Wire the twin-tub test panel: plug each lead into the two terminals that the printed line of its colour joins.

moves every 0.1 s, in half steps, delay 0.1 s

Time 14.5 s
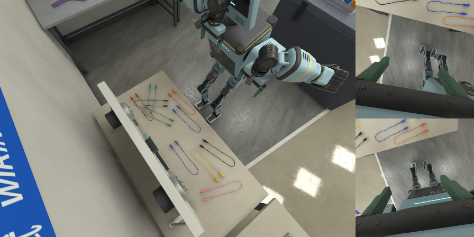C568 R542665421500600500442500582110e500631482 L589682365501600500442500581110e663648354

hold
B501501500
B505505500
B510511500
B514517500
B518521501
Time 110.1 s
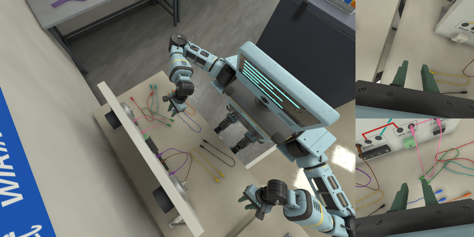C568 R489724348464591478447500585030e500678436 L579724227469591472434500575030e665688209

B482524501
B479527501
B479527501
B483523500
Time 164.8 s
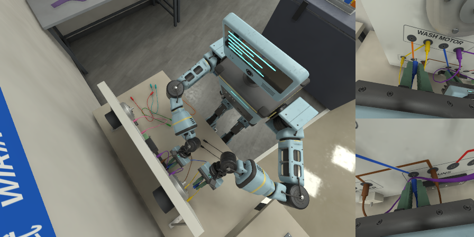C568 R486750273438564454440500580012e496695369 L522717247441567455440500580012e623695239

R484498487
R483498486
R483500486
hold
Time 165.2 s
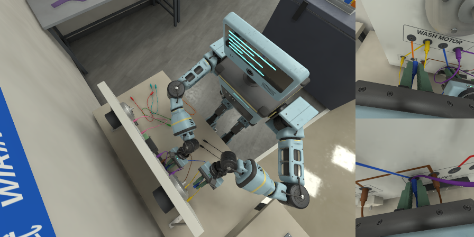C568 R484750272439565455440499580012e497695368 L522717247441567455440500580012e623695239

hold
R483500486
R479500484
Re502494496
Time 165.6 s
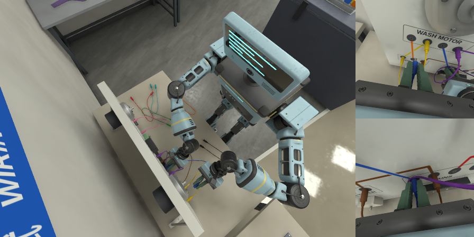C568 R483750272439565455440499580012e497696368 L522717247441567455440500580012e623695239

hold
hold
hold
R492498494
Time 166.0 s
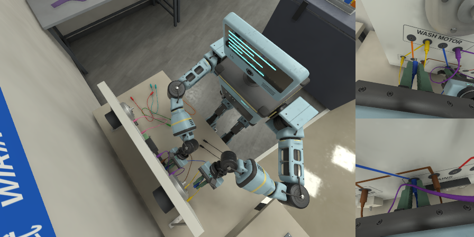C568 R483750272439565455440499580012e497695368 L522717247441567455440500580012e623696239

R502498499
R503498500
hold
hold
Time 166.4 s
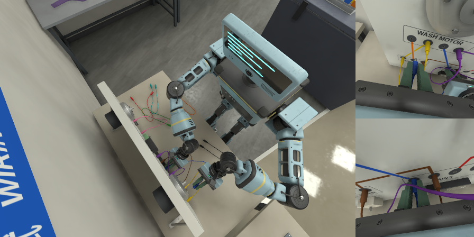C568 R483750272439565455440500580012e497695368 L522717246441567455440500580012e623696239

hold
R503498500498500501518
hold
hold
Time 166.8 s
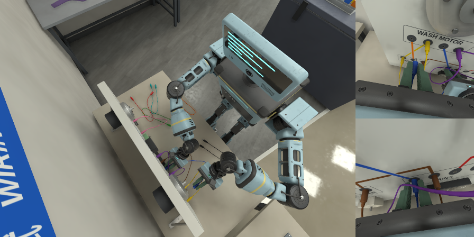C568 R483750272438564454440500580024e497695368 L522717247441567455440500580012e623696239

hold
R506492511
R520476525
R531462547503500497500
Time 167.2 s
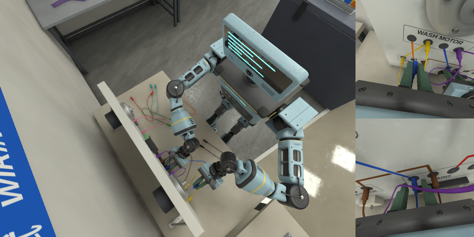C568 R485748273438564454440500580030e496694369 L522717246441567455440500580012e623696239

R533456571508502491500e469460541
R527458587510504487500e465458552
R519462596512506483500e463464562
R511470599513506481500e464472566
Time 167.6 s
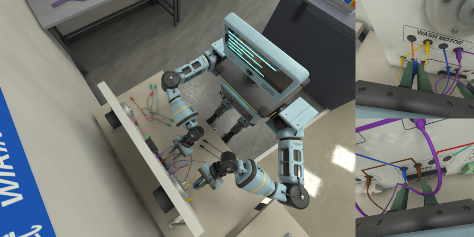C568 R492738292444572460442500582030e488685381 L522717247441567455440500580012e623695239

R506474601514504483500e466476572
R501474602514504483500e468478578
R497478603513506481500e472480582
R494482606513506481500e476484587
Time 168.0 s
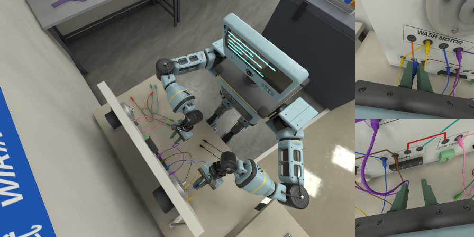C568 R493733311451581467444500583030e482681394 L522717247441567455440500580012e623696239

R492482604512504483500e480488592
R490484604511504485500e485492592
R487484604510504487500e490492601
R484486604507502489500e498494605 L498498501
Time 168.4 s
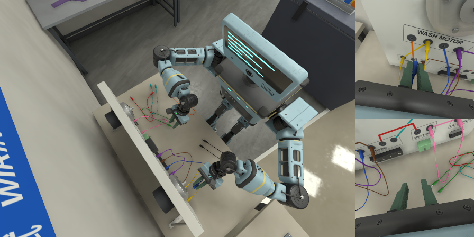C568 R491729334460588475447500585030e478679413 L522717247441567455440500580012e623696239

R481488603505502493500 L495500504
R477488601 L486500514
R476488600 L472500526
R475490598 L457498535
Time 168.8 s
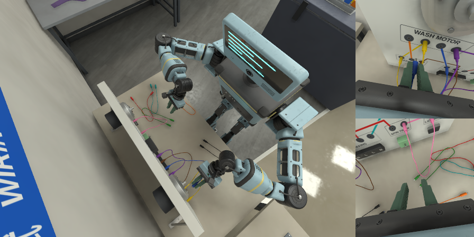C568 R487726357464590478448500585030e479679438 L520717249441567455440500580012e621696239

R473492597 L442498543
R473494581 L442500537
R477496557 L456500518
R487498531 L474500503
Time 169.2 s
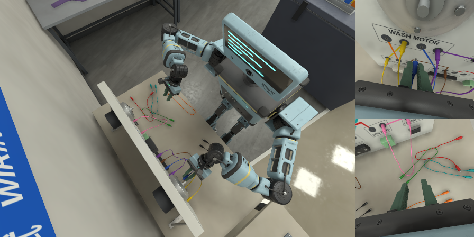C568 R481724376463590478448500585030e487682462 L508717257441567455440500580012e607696243

R496498511
L499502498
hold
hold
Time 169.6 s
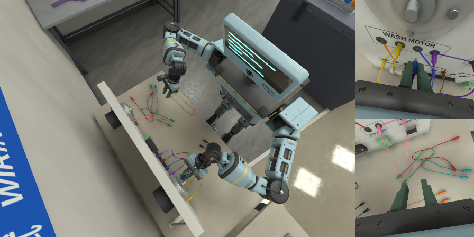C568 R480724379464590478448500585030e490683467 L506717256441567455440500580012e604696244

hold
L500500500
hold
L497500500
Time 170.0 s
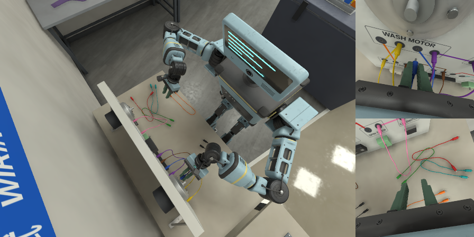C568 R480724379463590478448500585030e490683466 L506717257441567455440500580012e604696244

L487500490
L475500482
L475500482
L481500487
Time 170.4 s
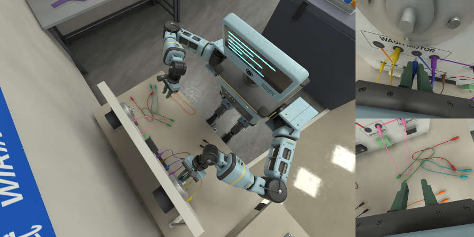C568 R480724379463590478448500585030e490683466 L502717254441567455440500580012e602696245

L485500489
L485500489
L483498488
L479498484
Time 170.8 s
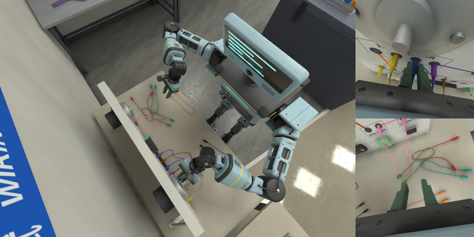C568 R481724379463590478448500585030e490683466 L499717252441568456440500580012e601697246

L480498485
R496502498
hold
hold
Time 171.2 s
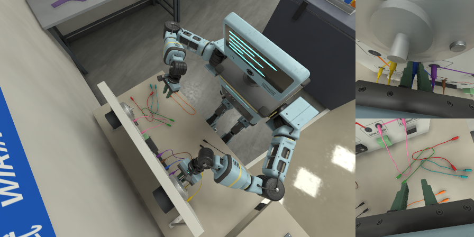C568 R481724379463590478448500585030e490683466 L498717251442568456440500580012e599696246

L495498497
L500498500
L501498502
hold
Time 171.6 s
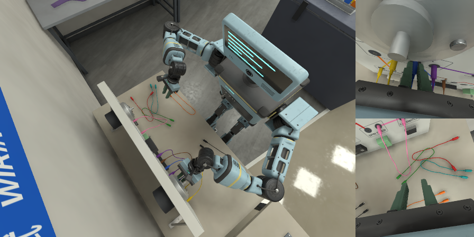C568 R480724379463590478448500585030e490683466 L498717251441568456440500580012e600697246

hold
L501498502498500501518
hold
hold
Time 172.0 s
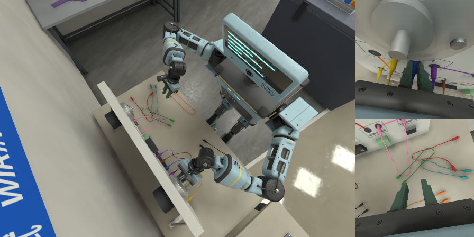C568 R480724379463590478448500585030e490683466 L498717251441567455440500580020e600697246

hold
L509492505
L527478517e514484491
Re501494502 L550466526502500499500e525478487
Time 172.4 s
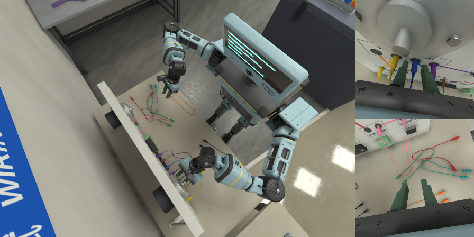C568 R480724379464590478448500585030e490683466 L500716252441567455440500580030e601697246

L573466533503500495500e534480485
L586474533506498492500e541482484
L594490526508496488500e549488484
L597500521511496485500e550492485
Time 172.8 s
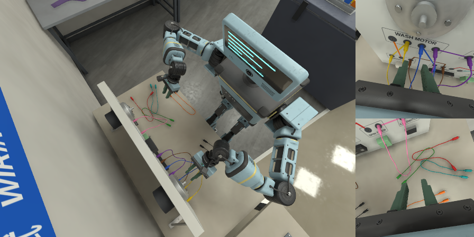C568 R480724379464590478448500585030e490682467 L517709259443570457439500579030e608692242

L599514517513496484500e557498484
L600522511513496484500e564502486
L600526506513496484500e569504490
L598532503513496484500e576504492
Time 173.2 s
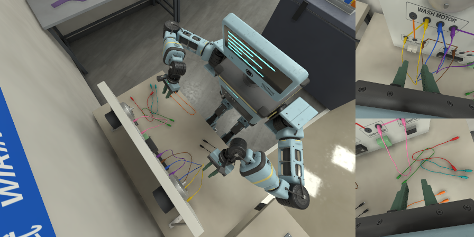C568 R480724379463590478448500585030e490682467 L538712262453579462437500578030e621692239

L597538498514496483500
L593536494513496484500
L589540489513496484500
L575532485510498487500
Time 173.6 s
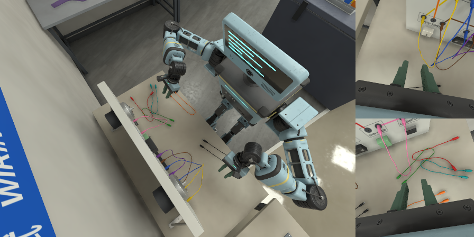C568 R480724379464590478448500585030e490682467 L559720261463588469435500576030e639693238

L553520483506498492500
L528510487
L511504494
hold
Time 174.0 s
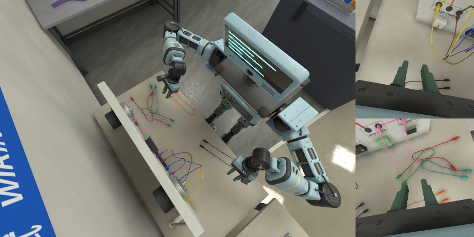C568 R480724379463590478448500585030e490682467 L569724258468590472434500575030e653693240

hold
hold
L500500500 B500498500
B500493500
B500488500
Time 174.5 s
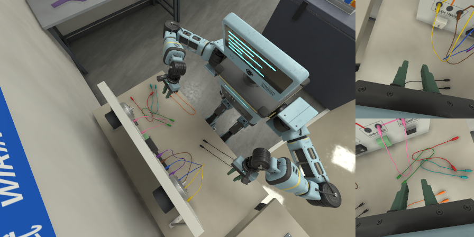C568 R480724379463590478448499585030e490682467 L569724258468590472434500575030e653693240

B500484500
B499479500
B499475500
B499472501
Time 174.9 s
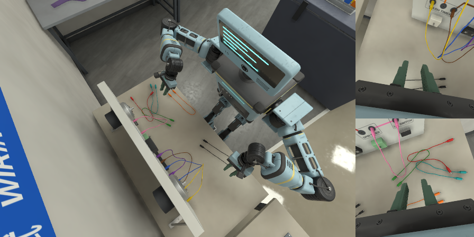C568 R475724385463590478448499585030e486682472 L564724265468590472434500575030e649693246

B499470501
B499467500
B500465500
B500464500
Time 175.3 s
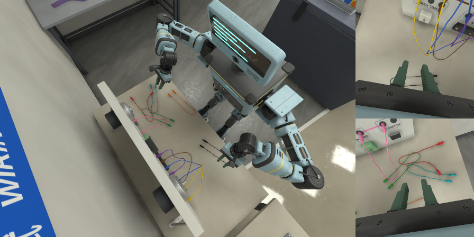C568 R467724397463590478448500585030e478682483 L557724276468590472434500575030e642693257

B499464500
B499464501
B499464501
B499466500
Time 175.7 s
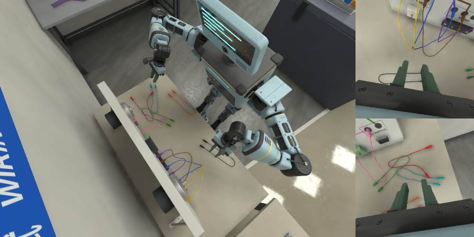C568 R458724410464590478447500585030e469682496 L547724289468590472434500575030e633693270

B499468500
B499470500
B499473500
B500477500
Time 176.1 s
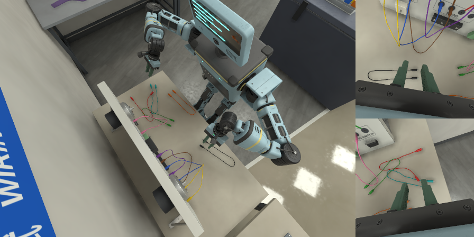C568 R449724423464590478447500585030e458682510 L538724302468590472434500575030e623693284

B500482501
B500486501
B500490500
B500495500
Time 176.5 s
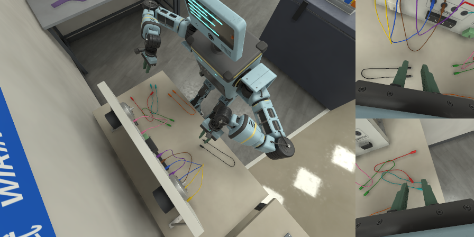C568 R445724427464590478447500585030e455682515 L535724307468590472433500575030e620693289

hold
hold
R490506488498508501500
R475516479498516504500
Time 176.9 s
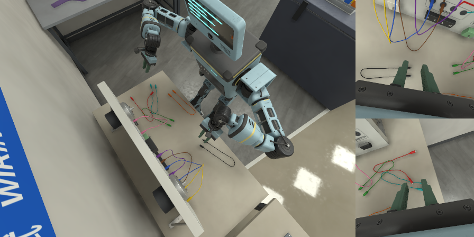C568 R445724427463590478448500585030e454682516 L535724307468590472433500575030e619693290

R466524474498524504500
R462528469497532505500
R462532466498536507500
R463532468498536507500
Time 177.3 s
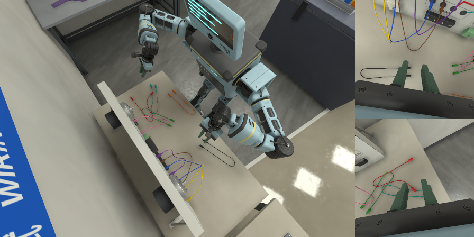C568 R437730421456589485467500594030e449683507 L535724308468590472433500575030e619693290

R463532471498534507500
R463532474498534507500e483506444
R466530474498536507500e485504440
R467530473499536508500
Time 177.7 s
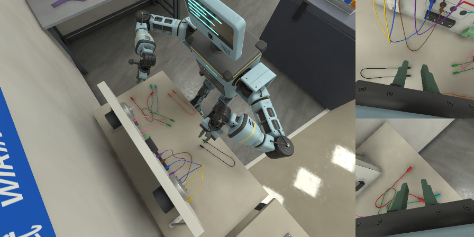C568 R429737415450586497493500600030e445685494 L535724308468590471433500575030e619693290

R468530474501534507500
R470528476501534507500
R473528476501536507500
R474528475501536507500
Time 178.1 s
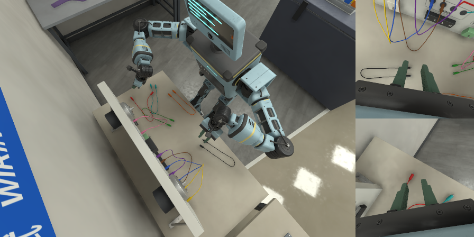C568 R422744409446584512521500598030e442688481 L535724308468590472433500575030e619693290

R477528478502534506500
R479526478502534506500
R481526477502534506500e505514437
R484528477502534506500e508514437
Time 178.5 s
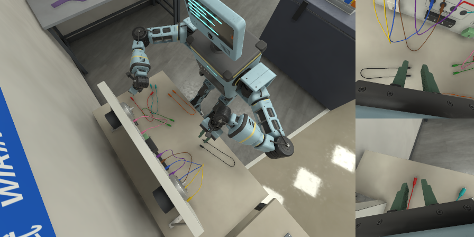C568 R417750404448581528546500589030e442692467 L535724308468590472433500575030e619693290

R488530479502534506500e511520437
R489532480502534506500
R491538479504532505500
R495544481504528505500
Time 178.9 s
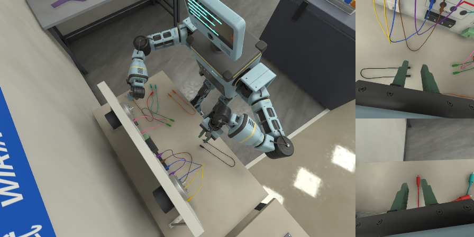C568 R414757400454578543568500573030e444696453 L535724308468590472433500575030e619693290

R497544487503516503500
R496538493
R496524498
R497508500
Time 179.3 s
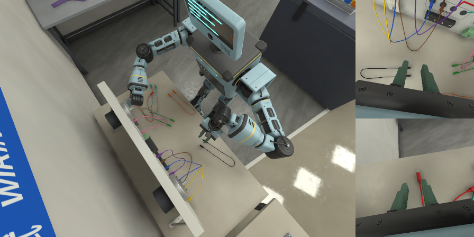C568 R413766397458576549575500566030e447703444 L535724308468590472433500575030e619693290

hold
hold
R488516520508504506500
R477536542513506513500
R479558543513506513500e506528498
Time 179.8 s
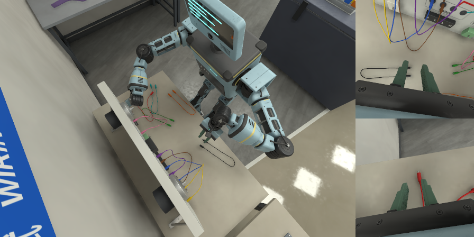C568 R411767399457574551576500565030e448704444 L535724308468590472433500575030e619693290

R485568533510504510500
R494560518
R498542507501500502500
R498520501
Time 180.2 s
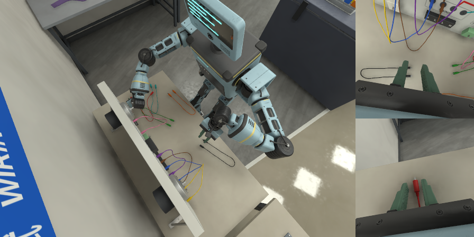C568 R408781406453567558578500563030e450712443 L535724308468590472433500575030e619693290

hold
hold
hold
R500504500500500500470
hold
